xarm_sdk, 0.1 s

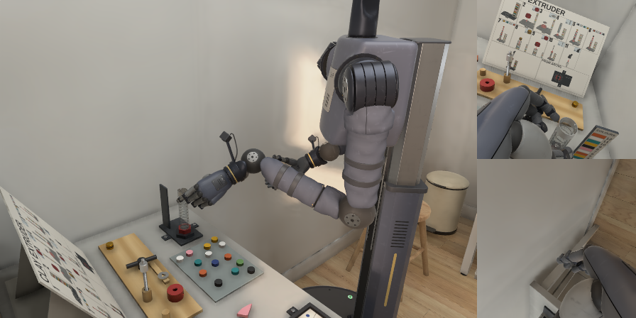R 272 -201 96, 94 32 12, 20 -25 -95, 96, tips 15 -12 123, 21 106 124, 4 106 125, -13 107 122, -28 104 102. L 520 119 143, 77 -27 -57, -33 -94 0, 25, tips 15 -19 124, 16 -75 125, 6 -44 74, -10 -41 66, -21 -39 59. Base. Camera 279 1027 638, 9 -92 -38, -100 -10 0
right.set_servo_cartesian([271.9, -201.3, 95.7, -83.1, -17.2, -73.5])
right.set_gripper_position(850)
right.move_thumb(15.0, -12.0, 123.1)
right.move_index(21.1, 105.7, 124.2)
right.move_middle(4.0, 106.3, 125.3)
right.move_ring(-12.5, 106.7, 121.6)
right.move_little(-28.1, 104.4, 102.2)
left.set_servo_cartesian([520.4, 118.9, 143.2, -179.7, -55.0, -19.6])
left.set_gripper_position(221)
left.move_thumb(15.1, -19.2, 124.3)
left.move_index(15.5, -74.6, 125.4)
left.move_middle(6.0, -43.7, 74.0)
left.move_ring(-9.7, -40.6, 66.0)
left.move_little(-21.4, -38.8, 59.4)
base.move(0.0, 0.0, 0.0)

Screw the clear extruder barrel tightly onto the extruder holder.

right.set_servo_cartesian([272.1, -201.3, 95.5, -83.1, -17.2, -73.5])
right.move_thumb(14.9, -12.0, 123.1)
left.set_servo_cartesian([530.6, 115.7, 140.2, -179.8, -55.0, -19.5])
left.set_gripper_position(200)
left.move_thumb(15.1, -20.2, 124.3)
left.move_index(15.5, -73.6, 125.4)
left.move_ring(-9.8, -40.6, 66.1)
left.move_little(-21.2, -38.8, 59.5)
base.move(-0.3, 0.0, 0.0)
